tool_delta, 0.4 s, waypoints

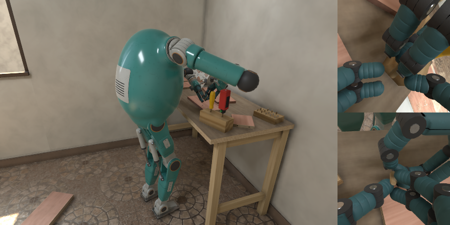R 252 446 1240, -54 80 28, -11 -40 91, 0, tips 0 -9 145, 12 9 147, -12 2 145. L 231 467 1241, 41 58 -70, -25 -67 -70, 20, tips 0 20 129, 12 -18 131, -12 -18 131. Base. Camera 1325, 0 41 91, 100 -1 0

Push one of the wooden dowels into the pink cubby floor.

R501500457500500500501t500504498i500494498m500499499 L500500476500500500499t500500500i500500500m500501500 B500500500
